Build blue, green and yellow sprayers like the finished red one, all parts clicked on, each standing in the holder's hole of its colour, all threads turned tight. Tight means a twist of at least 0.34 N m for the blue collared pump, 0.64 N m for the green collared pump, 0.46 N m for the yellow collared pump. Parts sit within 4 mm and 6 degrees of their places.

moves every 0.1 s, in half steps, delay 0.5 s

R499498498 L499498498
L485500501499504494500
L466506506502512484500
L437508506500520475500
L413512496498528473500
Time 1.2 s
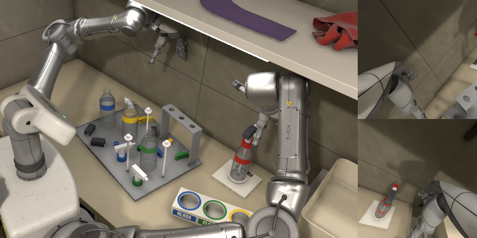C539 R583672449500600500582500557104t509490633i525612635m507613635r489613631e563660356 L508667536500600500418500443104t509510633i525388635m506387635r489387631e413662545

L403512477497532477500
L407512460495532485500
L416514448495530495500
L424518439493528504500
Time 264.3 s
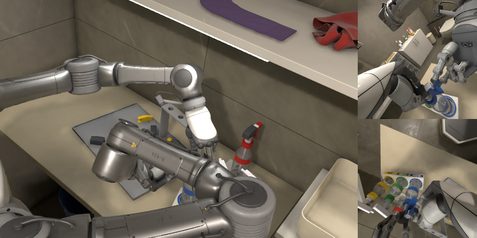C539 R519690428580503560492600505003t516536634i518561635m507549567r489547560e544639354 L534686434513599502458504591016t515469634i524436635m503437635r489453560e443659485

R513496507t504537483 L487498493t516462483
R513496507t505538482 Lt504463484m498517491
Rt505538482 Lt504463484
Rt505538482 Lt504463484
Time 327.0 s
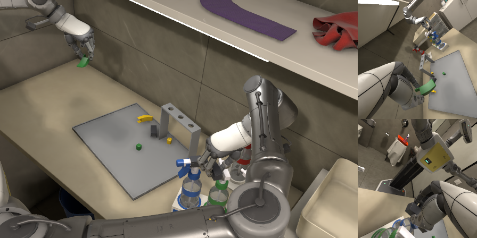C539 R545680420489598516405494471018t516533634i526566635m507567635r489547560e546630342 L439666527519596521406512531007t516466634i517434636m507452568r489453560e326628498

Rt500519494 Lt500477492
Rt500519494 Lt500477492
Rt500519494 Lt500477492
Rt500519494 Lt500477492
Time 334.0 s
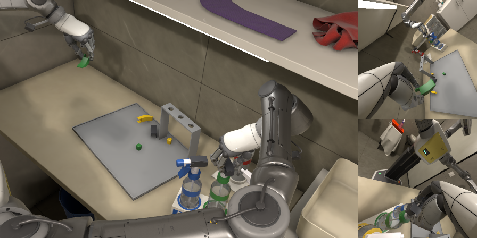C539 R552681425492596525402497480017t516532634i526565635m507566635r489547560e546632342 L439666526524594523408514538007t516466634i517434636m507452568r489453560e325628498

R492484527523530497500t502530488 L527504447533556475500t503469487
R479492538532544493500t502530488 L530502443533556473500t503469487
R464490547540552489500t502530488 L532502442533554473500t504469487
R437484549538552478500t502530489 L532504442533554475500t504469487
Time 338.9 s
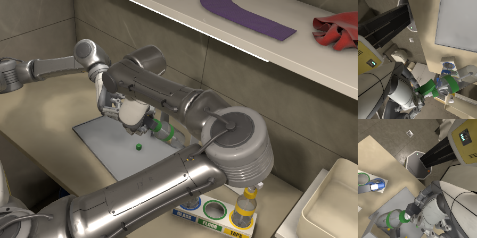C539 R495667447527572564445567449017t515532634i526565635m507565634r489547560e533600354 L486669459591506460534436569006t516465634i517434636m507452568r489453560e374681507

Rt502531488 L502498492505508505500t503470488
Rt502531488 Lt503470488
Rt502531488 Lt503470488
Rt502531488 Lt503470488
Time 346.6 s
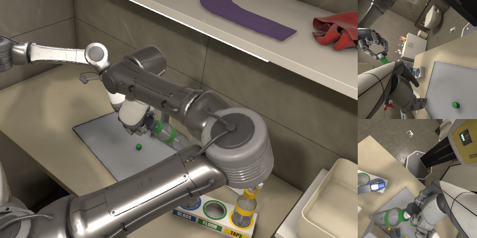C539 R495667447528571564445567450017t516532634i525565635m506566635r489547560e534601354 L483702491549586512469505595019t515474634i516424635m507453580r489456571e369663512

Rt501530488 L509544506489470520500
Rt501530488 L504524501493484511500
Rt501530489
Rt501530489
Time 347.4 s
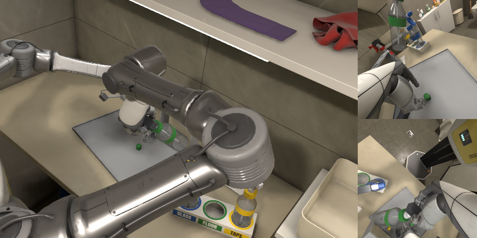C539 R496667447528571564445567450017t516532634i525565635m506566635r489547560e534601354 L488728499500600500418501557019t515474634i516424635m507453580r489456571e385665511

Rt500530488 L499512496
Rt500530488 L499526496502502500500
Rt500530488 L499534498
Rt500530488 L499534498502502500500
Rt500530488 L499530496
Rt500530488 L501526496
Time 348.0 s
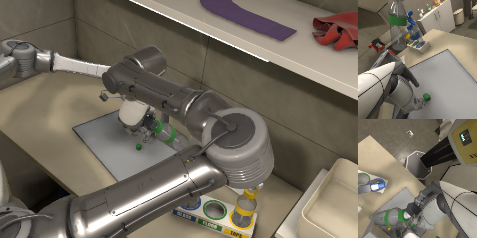C539 R496667447528571564445567450017t516532634i525565635m506566635r489547560e534601354 L488728498500600499418501557019t515474634i516424635m507453580r489456571e385666511

Rt500530488 L500514498
Rt500530488
Rt500530488 L499498498
Rt500530488 Lt500498500i500503500
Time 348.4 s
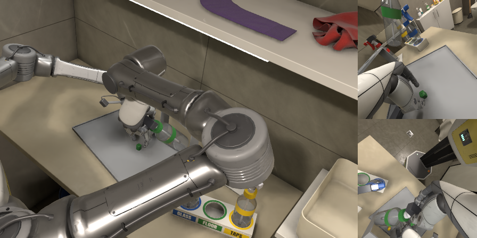C539 R496667447528571564445567450017t516532634i525565635m506566635r489547560e534601354 L488735498500600500418500558019t515474634i516424635m507453580r489456571e386669510

Rt500530488 Lt501496500i500505500
Rt500530488
Rt500530488i498486495 Lt501496500i500505500
Rt500530488 Lt501497500i500505500
Rt500530489 Lt500497500i500505500
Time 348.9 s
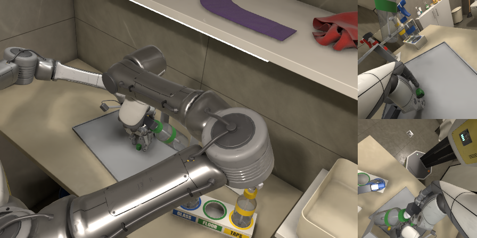C539 R496667447528571564445567450017t516532634i525565635m506566635r489547560e534601354 L488739498500600500418500558019t515474634i516424635m507453580r489456571e386671510

Rt500530489 Lt500497500i500505500
Rt500530488 Lt500497500i500505500
Rt500530488 Lt501497500i501505500
Rt499530488 Lt501496500i501506500
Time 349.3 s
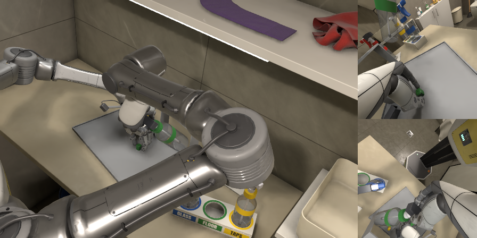C539 R496667447528571564445567450017t516532634i526565635m506566635r489547560e534601354 L488739498500600500418500558011t515469634i517430636m507453580r489456571e386671510

Rt499530488 Lt500497499i501504498
Rt499530488 Lt501487496i502514495m500500497r500500498
Rt499530488 Lt502476491i504523489r500500497
Rt499530488 Lt503472489i505526488m500500496r500500497
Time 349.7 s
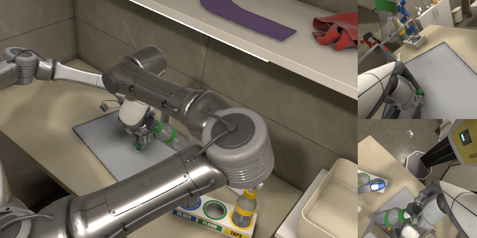C539 R496667447528571564445567450017t516532634i526565635m506566635r489547560e534601354 L488739498500600500418500558005t516466634i517435636m507453580r489456571e386671510

Rt499530488 Lt503472489i505526488m500500497r500500497
Rt499530488 Lt503473489m500500497r500500497
Rt499530488 Lt503473489m500500497r500500497
Rt499530488 Lt503473489m500500497r500500497
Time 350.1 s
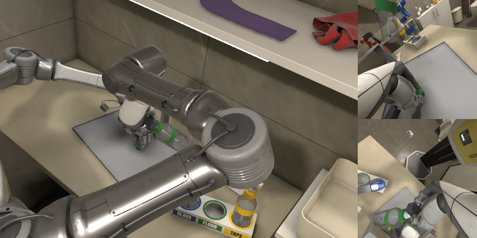C539 R496667447528571564445567450017t516532634i526565635m506566635r489547560e534601354 L488739498500600500418500558003t516465634i517438635m507453579r489456570e386671510

Rt499530488 Lt503474490m500500497r500499497
R496494499502500500500t499530488 L499488498t503472488i505528486m500500497r500499497
R484486509503496503500t499530488 L499466498t503471488m500500497r500499497
R466476521507492506500t499530489 L499448498498500500500t503471488m500500497r500499498
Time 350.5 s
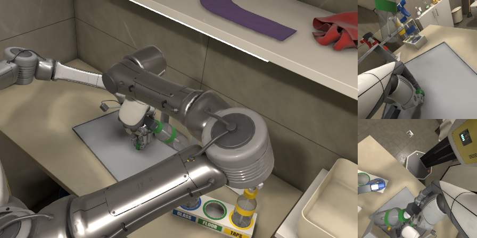C539 R496667447528571564445567450017t516532634i526565635m506566635r489547560e534601354 L488739498500600500418500558002t516464634i517438635m507453575r489456566e386671510

R451464534508488508500t499530489m500486494e485494531 L492444500496498499500t503471488i504529486m500499497
R443458542508488508500t499530488 L474454504488490499500t503471488r500498499
R441458544508488508500t499530488 L441476515472478496500t503471488
R448462537509488506500t499530488 L411494520459470491500t503471488
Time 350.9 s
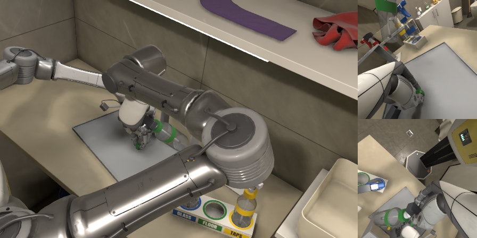C539 R495666447527571565445567450017t516532634i526565635m506566635r489547560e534601354 L488737498500600500418500558002t516464634i518438635m507453571r489455562e386671510

R461472526507490506500t499530489 L394498516453472483500t504471488
R476480513505494505500t499530489 L388488503454478475500t504471488
R491492502503496503500t499530488 L390478489461484466500t504471488
Rt499530488 L394466478466488459500t504471488
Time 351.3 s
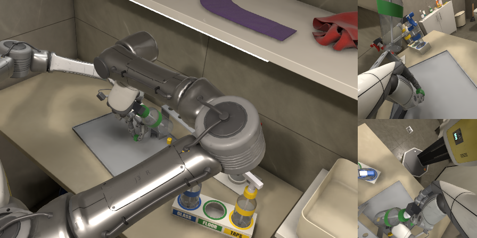C539 R484659455518569570445566449017t516532634i526565635m507566635r489547560e531599360 L485727499501600494416504553002t516464634i518438635m507452568r489454560e382666512

Rt499530488 L402454469474492451500t504471488e373556429
Rt499530488 L412442465484496445500t504471488e385562420
Rt499530488 L423432462494496439500t504471488
Rt499530488 L438422459500496436500t504471488
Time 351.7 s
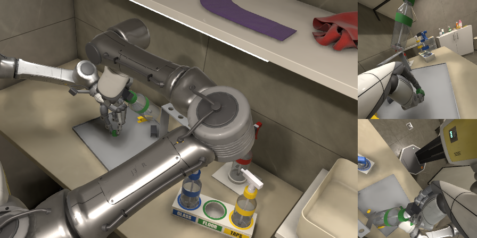C539 R477654461511567573446566448017t516532634i526565635m507566635r489547560e528599365 L463725501518592465410530532003t516464634i518438635m507452568r489453560e356673508

Rt499530488 L452414458508498438500t504471488
Rt499530488 L466408461512498439500t504471488
Rt499530488i498487495 L481402465516500440500t504471488
Rt499530488 L497400470520502441500t504471488
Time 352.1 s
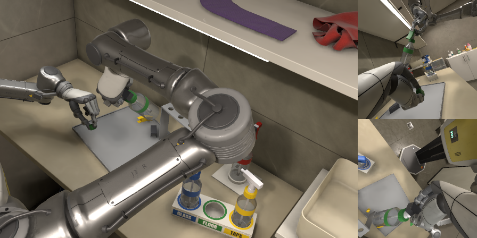C539 R477654461510567574446566448017t516532634i526565635m507566635r489547560e529599365 L445713494551573454426564521003t516464634i518438635m507452568r489453560e328683494

Rt499530488 L512400474521506445500t505471488
Rt499530488m499486493 L526402477522510450500
Rt499530488 L539404482525516454500e600536540
Rt499530488 L553410486526524459500
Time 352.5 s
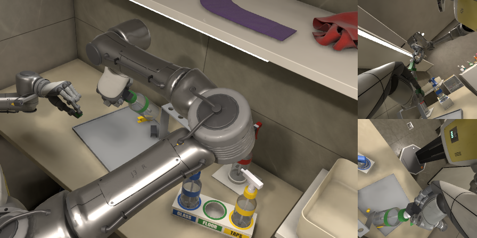C539 R477654461510567574446566448017t516532634i526565635m507566635r489547560e529600365 L437694487578547459460588525003t516464634i518438635m507452568r489453560e315696478

Rt499530488 L565416484527532465500
Rt499530488 L570426483527534471500t505471487
Rt499530488 L564444482523530481500t505471487
R499496496t499530488 L552464481515522489500t505471488
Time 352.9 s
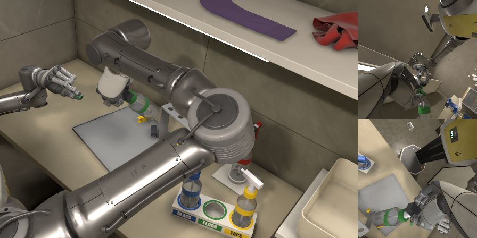C539 R477654461510567574446566448017t516532634i526565635m507566635r489547560e529600366 L441672482589521460497591541003t516464634i518438635m507452568r489453560e323707476

Rt499530488 L538484478507510496500t505472488
Rt499530488 L523496479
Rt499530488 L511500486
Rt499530488
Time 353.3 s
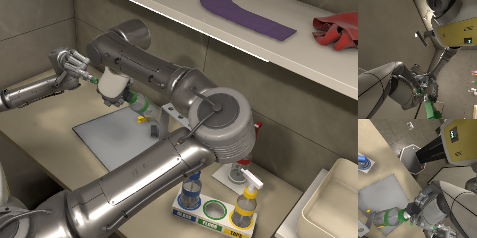C539 R477654461510567574446566448017t516532634i526565635m507566635r489547560e529599366 L454655479582510443529579555002t516464633i518438635m507452568r489453560e350707490

Rt499530488
Rt499530488
Rt499530488
Rt499530488 L499498496502500500500
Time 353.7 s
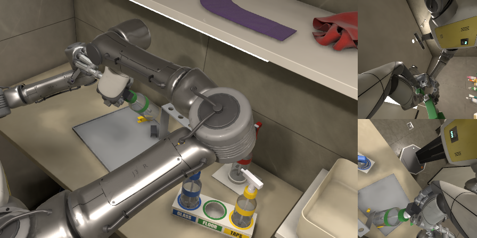C539 R477654461510567574446566448017t516532634i526565635m507566635r489547560e529599366 L461652475578510438535575556002t516463633i518438635m507452568r489453560e363703495

Rt499530488 L499500498499502498500
Rt499530488 L500504502488504491500
Rt499530488 L501508502482504488500
Rt499530488 L505508497486504491500
Rt499530488
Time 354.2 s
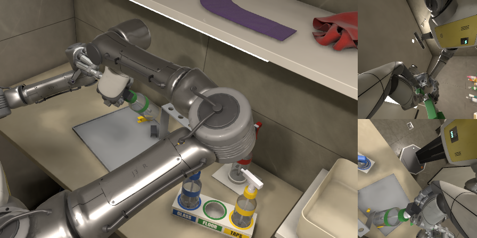C539 R477654461510567574446566448017t516532634i526565635m507566635r489547560e529599366 L462652475578510438535575556002t516463633i518438635m507452568r489453560e364704495

Rt499530488 L501500494
Rt499530488
Rt499530488 L501498496
Rt499530488
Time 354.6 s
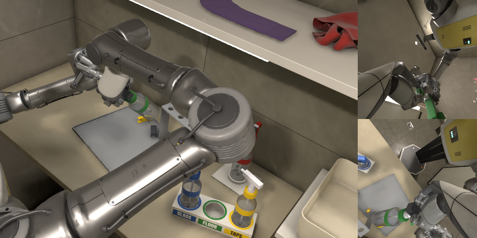C539 R477654461510567574446566448017t516532634i526565635m507566635r489547560e529599366 L462653476577502436540577550002t516463633i518438635m507452568r489453560e366708493

Rt499530488
Rt499530488
Rt499530488
Rt499530489 L501496496500502502500
Rt499530489 L501496496500504502500
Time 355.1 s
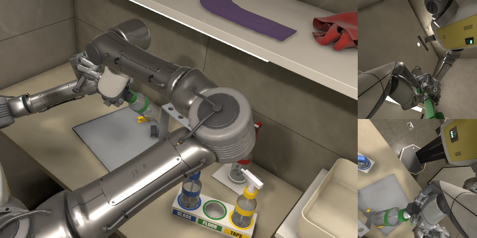C539 R477654461510567574446566448017t516532634i526565635m507566635r489547560e529599366 L462654475576498436542577548002t516463633i518438635m507452568r489453560e367709491

Rt500530488 L503498495
Rt500530488 L506498493
Rt500530489 L506498493
Rt500530489 L504498493
Rt500530489 L504498493t507471488
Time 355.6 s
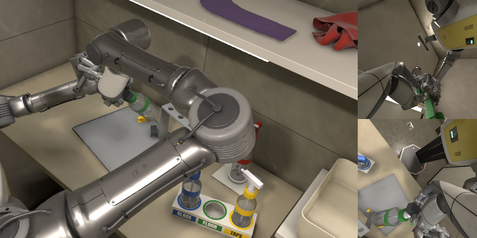C539 R477654461510567574446566448017t516532634i526565635m507566635r489547560e529599366 L462654475576499435542578547002t516463633i518438635m507452568r489453560e367709492

Rt500530488 L504498493
R499498498t500530489 L506498491
R497498497t500530488 L506498491t507472488
Rt500530489m499486494 Lt507472488
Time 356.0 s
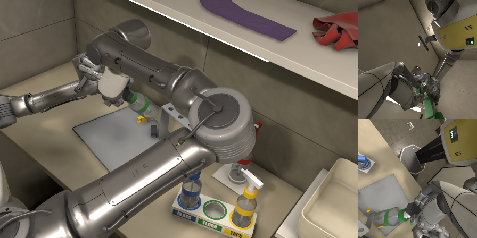C539 R477654461510567574446566448017t516532634i526565635m507566635r489547560e529599366 L464654475575499434542578547002t516463633i518438635m507452568r489453560e369709492

Rt500530488 Lt507472488
Rt500530488 Lt507472488
Rt500530488 Lt507472488
Rt500530489 Lt507472488
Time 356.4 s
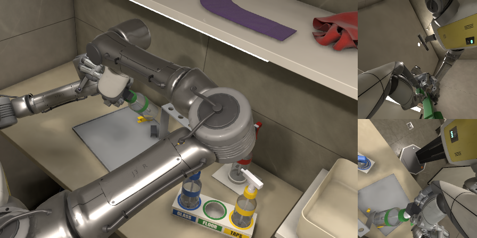C539 R477654461510567574446566448017t516532634i526565635m507566634r489547560e529599366 L465654474575499434542578547002t516463633i518438635m507452568r489453560e369709492

Rt500530489 Lt508472488
Rt500530489 Lt508472488
Rt500530489 Lt508472488
R496498499t501535485i497485494m499484492 Lt508468485i506534482
R496498501t501536484m499483492 L504498491t508466484i506535481
R494498501t501536484 L507498489t508466484
R491498502t501536484 L509498486t508466484
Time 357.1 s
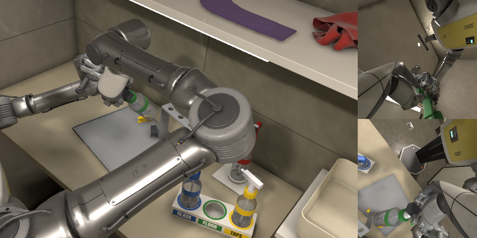C539 R477654461510567574446566448017t516532634i526565635m507566635r489547560e529599366 L465654474575499434542578547002t516463633i518438636m507452568r489453560e369709492

R491498502t501536485i497484494e494496509 L509498486t508467484
R491498502502498500500t501535485 Lt508467484
Rt501535485 Lt508467484
Rt501536485 Lt508467484
Rt501536485 Lt508467485
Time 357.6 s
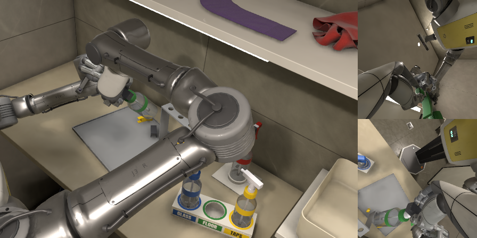C539 R477654461510567574446566448017t516533634i526565635m507566634r489547560e528599366 L465654473575499434542578547002t516463633i517438635m507452568r489453560e370709492

Rt501536485
Rt501536485
Rt501536485 L509498488
R491498504t502536485 L511498486
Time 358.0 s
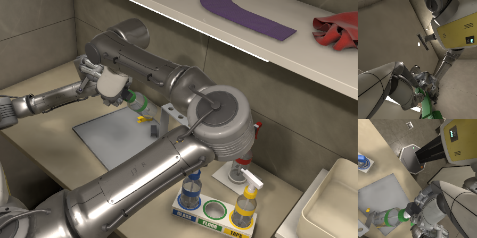C539 R476654461510567574446566448017t516533634i526565635m508566634r489547560e528598366 L465654473575499434542578547002t517463633i517438635m507452568r489453560e370709492

Rt502536485 L512498484
R489498504t504536484i496482493 Lt504467485
Rt504536484 Lt504467485
Rt504536484 L511500486t504467485i507535481
Rt504536484 Lt504467485
Rt504536484 Lt504467485
Rt504536484 Lt504467485
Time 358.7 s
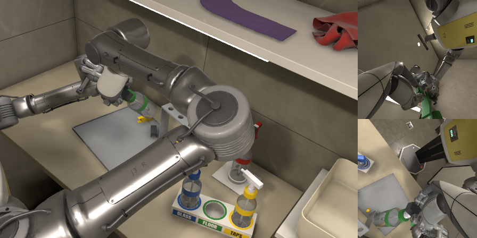C539 R476654462510567574446566448017t516533634i526565635m508566634r489547560e528598366 L466653473575499434542578547002t516463633i517438635m507452568r489453560e370709492

Rt504536484 Lt504467485
R489498504t504536484 L512498484t504467485
R488498506t504536484 L514498483t504467485
R488498506t504536484 L514500483t504466485
